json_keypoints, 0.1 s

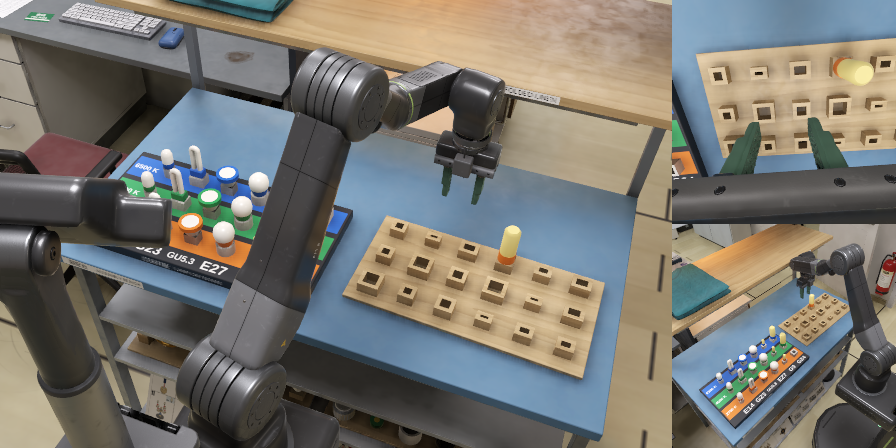R 625 -196 1060, 0 1 -100, -3 -100 -1, 47. Base. Camera -411 -335 1997, 66 25 -71, 36 -93 1
{"arm": {"points": [624.4, -196.4, 1180.5, 625.8, -162.2, 1060.7, 623.8, -229.2, 1060.3]}, "base": [0.0, 0.0, 0.000]}

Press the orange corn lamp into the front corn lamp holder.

{"arm": {"points": [632.2, -249.2, 1159.9, 640.4, -215.6, 1040.2, 638.0, -282.6, 1040.0]}, "base": [0.0, -0.1, 0.000]}
